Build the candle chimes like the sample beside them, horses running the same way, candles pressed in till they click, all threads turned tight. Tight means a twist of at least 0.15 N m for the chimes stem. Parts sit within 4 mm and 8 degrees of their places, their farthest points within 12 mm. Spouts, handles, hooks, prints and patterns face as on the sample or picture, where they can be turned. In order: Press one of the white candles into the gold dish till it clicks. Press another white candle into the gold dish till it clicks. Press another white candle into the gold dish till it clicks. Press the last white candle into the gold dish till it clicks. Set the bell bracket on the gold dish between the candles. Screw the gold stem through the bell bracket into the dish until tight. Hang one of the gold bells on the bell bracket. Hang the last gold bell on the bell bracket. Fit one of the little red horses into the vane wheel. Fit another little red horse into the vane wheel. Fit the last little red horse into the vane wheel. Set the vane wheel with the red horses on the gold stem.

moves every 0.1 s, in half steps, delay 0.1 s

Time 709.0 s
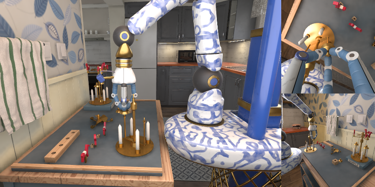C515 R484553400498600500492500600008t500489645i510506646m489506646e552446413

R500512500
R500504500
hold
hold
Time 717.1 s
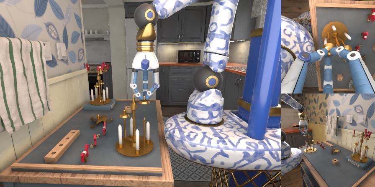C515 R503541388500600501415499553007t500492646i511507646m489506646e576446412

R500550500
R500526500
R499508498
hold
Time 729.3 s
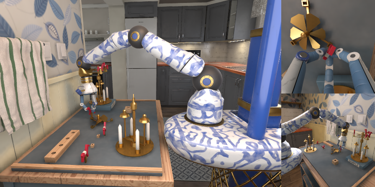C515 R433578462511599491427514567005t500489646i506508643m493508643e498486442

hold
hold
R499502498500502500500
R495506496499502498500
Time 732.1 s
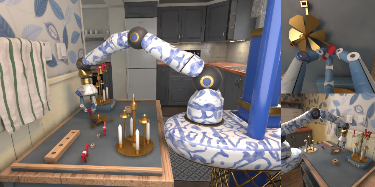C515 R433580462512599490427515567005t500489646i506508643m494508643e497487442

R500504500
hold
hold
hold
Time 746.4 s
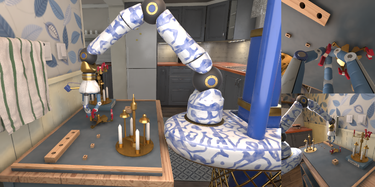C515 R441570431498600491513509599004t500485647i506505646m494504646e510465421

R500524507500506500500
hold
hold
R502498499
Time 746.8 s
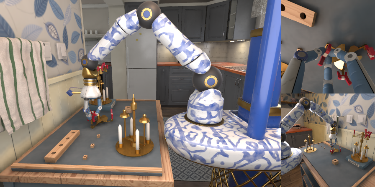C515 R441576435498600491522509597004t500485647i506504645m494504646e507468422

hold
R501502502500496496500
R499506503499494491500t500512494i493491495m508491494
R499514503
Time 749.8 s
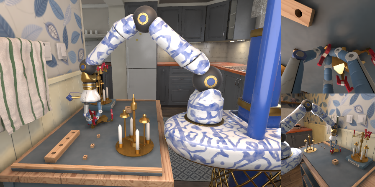C515 R441581435502600490519509598009t500482647i508505645m492505646e504472423

R500466500t500489499i513507501m486507500e514486504
R502450499i513507501m486508501e521480500
R501444502500498500500t500495500i510505501
R502454508501492502500
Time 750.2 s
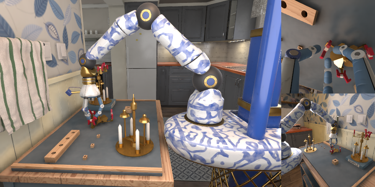C515 R441573435502600491519509598034t500472646i519512646m480512646e507469423

R504470516504480502500t500501500
R510488529506462503500
R514498540507448505500
R515506547507440505500
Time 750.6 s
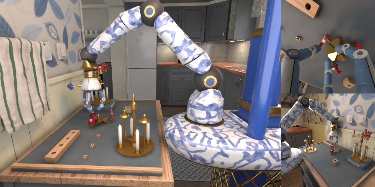C515 R442568439501600494499506600038t500472646i523513646m477513647e510466424

R515510547508440502500
R512512537508452502500
R508510523505470501500
R504504511503484501500
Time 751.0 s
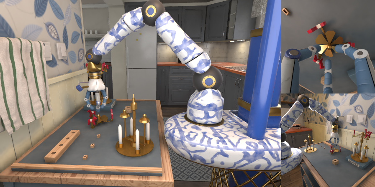C515 R445570448500600499461501592038t500473646i523513646m477514647e512465428

R500500504
hold
hold
R500512500t500502500i498499500m502499500
R500524500t500504500i496498500m504497500
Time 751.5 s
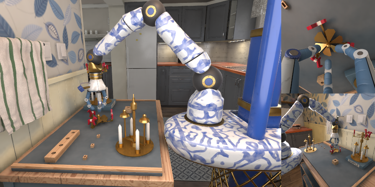C515 R445570449500600500457500590038t500473646i523513646m477514647e512465429

R500536500
R500540500t500504500i496498500m504497500
R500536500t500504500i496498500m505498500
R500530500t500504500i496498500m505498500
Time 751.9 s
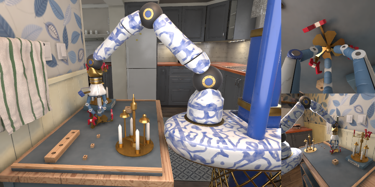C515 R445577449500600500458500591030t500477646i519511646m480511647e509468430

R500516500t500504500i496498500m505498500
Rt500504500i496498500m505497500
R503500501t500504500i496497500m505497500
Rt500504500i496497500m505497500
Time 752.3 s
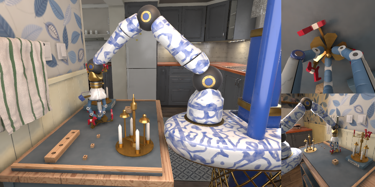C515 R445581449500600500458500591019t500482646i515509646m486508647e508469430

R500500500t500504501i496497500m505497500
Rt500504501i499500500m501499500
Rt500505500i500501499
Rt500501499i497499499m503499498
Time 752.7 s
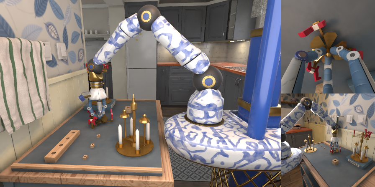C515 R445581449500600500458500591011t500486647i513507647m489506648e508469430

R500498500t500506497i490494495m511494494
Rt500510494i483490490m518490489
R500496500t500515492i479488487m521488486
R500494500i480490487
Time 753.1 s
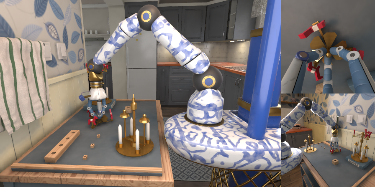C515 R445581449500600500458500591008t500488646i512506646m490505647e508469430

R500488500
R500482500i480490488m520490487
R502472499500502500500
R502462496
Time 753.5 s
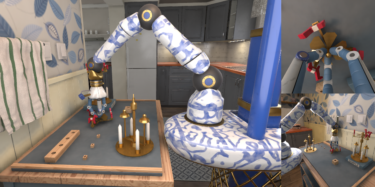C515 R445579449500600500458500591007t500489646i511506646m491505646e509468430

R508454491
R513448486500502500500
R521442476500504500500
R526436469500506500500
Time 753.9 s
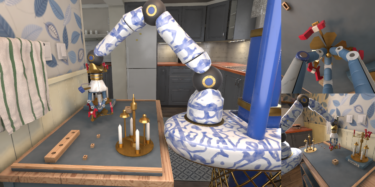C515 R447570447500600500459500591007t500489646i511506646m491505647e514464428

R534432460499506498500
R542430453499508498500
R549430444500510500500
R555434439499510498500
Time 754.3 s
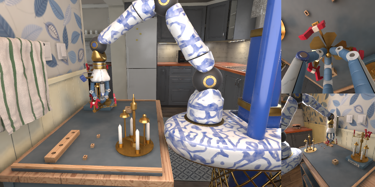C515 R454556439500600500463500593007t500489646i511506646m491505647e525456423

R555438436499510498500
R557440435499512498500
R560444431499512498500
R561446430499512498500
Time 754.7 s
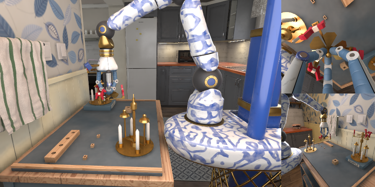C515 R465542426499600500471500596007t500489646i511506646m491505647e541448417

R560450431499512498500
R560456431499512498500i479491487m520490487
R555464436499510498500
R551468441499510498500
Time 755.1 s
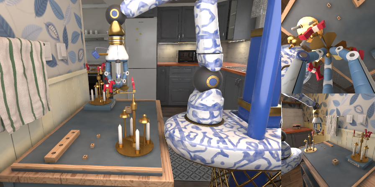C515 R478532412499600500479500598007t500489646i511506646m491505647e556445415

R545472446499508498500
R539478452499508498500
R534486460497506499500
R529490467497506499500
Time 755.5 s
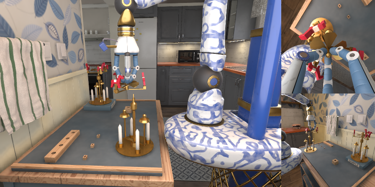C515 R488526400500600501485499599007t500489646i511506646m491505647e566445415

R521494476
R515502482499502498500
R509508488
R504510495500502500500
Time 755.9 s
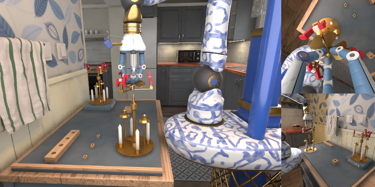C515 R493525395500600500488500599007t500489646i511506646m491505647e570445415

Rm521491487
hold
hold
R500502500
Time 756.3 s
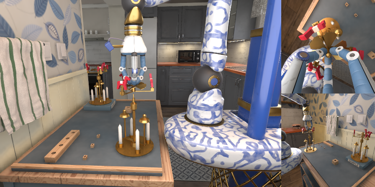C515 R494527394500600500489500599007t500489646i511506646m491505647e570445415

R500502500503502501500
R500502500
R501504502504502502500
R501508502
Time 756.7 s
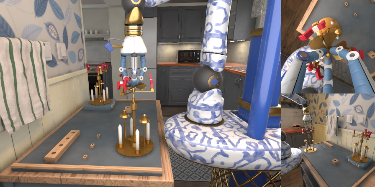C515 R494527394500600501490499600007t500489646i511506646m491505647e570445415

R500510500
R500510500
R500508500
R500506500
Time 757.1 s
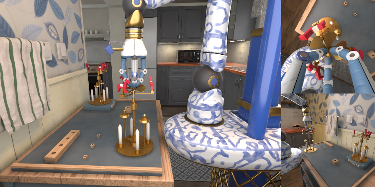C515 R494529394499600502491498600007t500489646i511506646m491505647e570445415

hold
hold
hold
R500504500
R500510500
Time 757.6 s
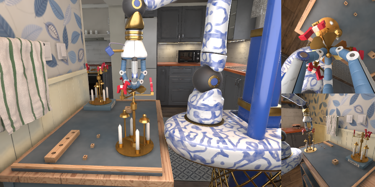C515 R494530394499600502491498600007t500489646i511506646m491505647e570445415

R500512500
R500512500
R500508500
hold
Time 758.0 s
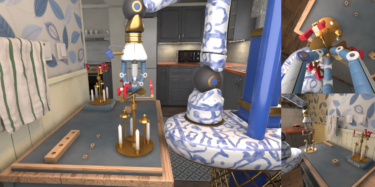C515 R494532394499600502491498600007t500489646i511506646m491505647e569445414

hold
Rt500510495i484493491m516493491
Rt500503498i494498497m506498497
Rt500499500i501500500m499500500
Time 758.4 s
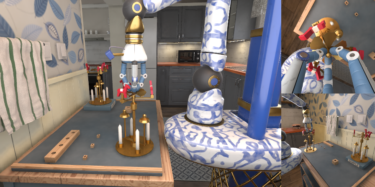C515 R494533394499600502491498600007t500489646i511506646m491505647e569445414

Rt500499500i501501500m499501500
Rt500498500i501501500m499501500
R500498500t500498500i501501500m498501500
R501486502t500494500i504503500m494503500
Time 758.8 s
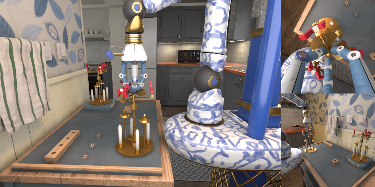C515 R494533394499600502491498600012t500487646i514507647m489507647e569445414

R501470502t500488500i509506499m489506499
R500448500t500484500i513508499m486508499
R497430499t500483500i515509500m484509500
R489428493499500498500t500482500i516509500m484509500
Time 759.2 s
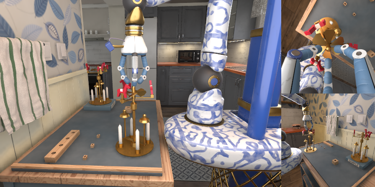C515 R494525394498600502491498600037t500473646i523513646m478513646e571445415

R481436488t500482500i516509500m484510500
R477454483498500497500t500482500i517510500m484510500
R480470486t500483500i516509500m484509500
R488486491i511506500
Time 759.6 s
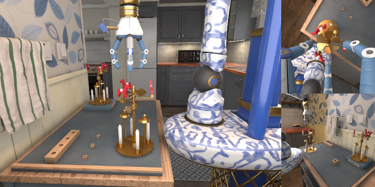C515 R490513391500600501491499600082t500451647i542524647m459524647e569445414

hold
R500500500498500501500
Rm499501500
hold
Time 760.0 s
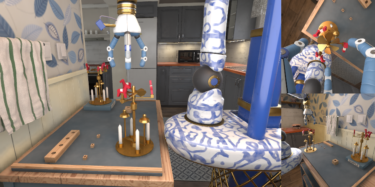C515 R489512391500600500491500600099t500442646i550529647m450528647e567445414

hold
hold
hold
hold
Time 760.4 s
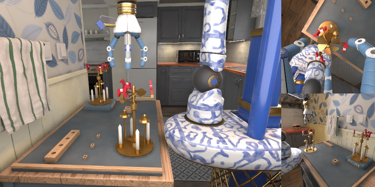C515 R489512391500600500491500600100t500442646i550529647m450529647e567445414

hold
hold
hold
hold
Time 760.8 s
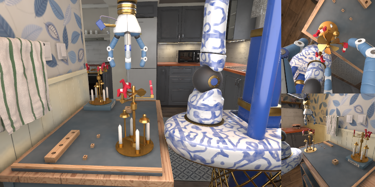C515 R489512391500600500491500600100t500442646i550529647m450529647e567445414

done
